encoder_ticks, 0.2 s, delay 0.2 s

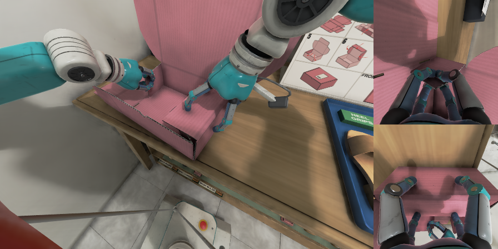R joints 72 20 -83 95 67 -62 -31, 377 59 91, 7 31 -95, -55 80 22, 100, tips 0 -55 123, 55 0 124, 0 58 123, -57 0 123. L joints 2 43 -28 118 8 -52 -95, 456 295 64, 76 -11 -63, 55 64 55, 0, tips 0 6 121, 7 0 122, 0 -7 123, -7 0 122. Torso joints 479. Base. Head 22 51. Camera 146 29 306, 58 24 -78, 38 -93 0
2866,2270,1105,3134,2806,1338,1699,100,0,-55,123,55,0,124,0,58,123,-57,0,123,2072,2541,1734,3390,2142,1455,971,0,0,6,121,7,0,122,0,-7,123,-7,0,122,479,0,0,2048,2302,2631

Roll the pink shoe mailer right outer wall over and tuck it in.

2868,2266,1104,3128,2809,1334,1695,82,0,-55,123,55,0,124,0,49,124,-50,0,124,2073,2542,1733,3389,2143,1453,970,0,0,-24,94,-31,0,79,0,34,76,31,0,78,478,0,0,2048,2300,2631
